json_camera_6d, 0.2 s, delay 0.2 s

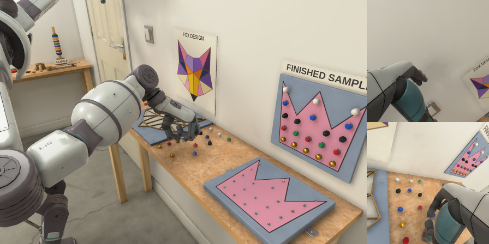R -5 68 895, 3 89 45, 99 4 -14, 0, tips 24 44 133, 27 73 136, 8 54 85. L -285 -560 1114, 33 74 59, -83 53 -20, 119, tips 22 14 152, 30 -130 154, 6 -130 154. Base. Camera 1346, -3 -89 -46
{"right": {"position": [-0.005, 0.068, 0.895], "rotation": [0.143, -0.452, 0.881, 0.989, 0.038, -0.141], "gripper": 0.000, "thumb": [0.024, 0.044, 0.133], "index": [0.027, 0.073, 0.136], "middle": [0.008, 0.054, 0.085]}, "left": {"position": [-0.285, -0.560, 1.114], "rotation": [0.460, 0.425, -0.779, -0.826, 0.527, -0.200], "gripper": 0.119, "thumb": [0.022, 0.014, 0.152], "index": [0.030, -0.130, 0.154], "middle": [0.006, -0.130, 0.154]}, "base": [0.000, 0.000, 0.000]}

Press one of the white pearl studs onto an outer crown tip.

{"right": {"position": [0.075, 0.072, 0.853], "rotation": [0.223, -0.447, 0.866, 0.974, 0.077, -0.211], "gripper": 0.000, "thumb": [0.025, 0.049, 0.130], "index": [0.028, 0.068, 0.133], "middle": [0.008, 0.055, 0.079]}, "left": {"position": [-0.284, -0.560, 1.114], "rotation": [0.460, 0.425, -0.779, -0.826, 0.527, -0.200], "gripper": 0.119, "thumb": [0.022, 0.014, 0.152], "index": [0.030, -0.130, 0.154], "middle": [0.006, -0.130, 0.154]}, "base": [0.000, 0.000, 0.000]}
